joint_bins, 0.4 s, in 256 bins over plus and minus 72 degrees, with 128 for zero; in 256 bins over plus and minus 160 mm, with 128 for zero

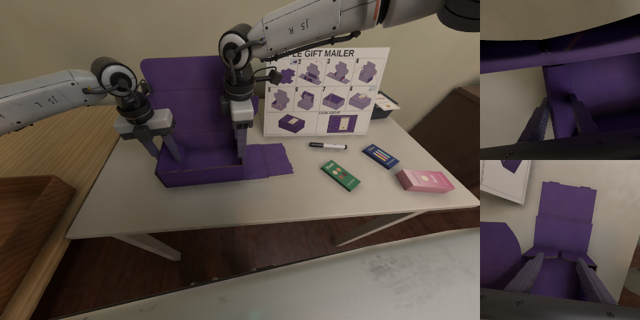R joints 120 15 -126 88 -58 68 -29, 487 -80 872, 0 -1 -100, -100 7 -1, 70. L joints 90 34 -92 89 -87 85 -130, 504 148 830, -1 -7 -100, -7 -99 7, 42. Torso joints 271. Base. Camera 142 -14 1234, 61 -12 -78, -19 -98 0

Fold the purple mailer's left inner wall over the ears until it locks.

128 128 128 128 128 128 128 141 127 126 125 128 124 129 129 83 128 128 128 128
